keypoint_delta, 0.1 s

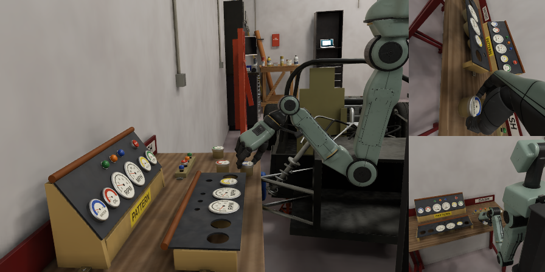R 139 403 1256, -27 88 39, -82 0 -57, 31, tips 20 21 149, 20 91 150, 8 52 87, -13 49 78. Base. Camera 450, -1 23 97, 100 5 0

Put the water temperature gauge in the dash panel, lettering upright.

R500500500487499491513499509t501517497i502483497m500500496r500500496 B500500500
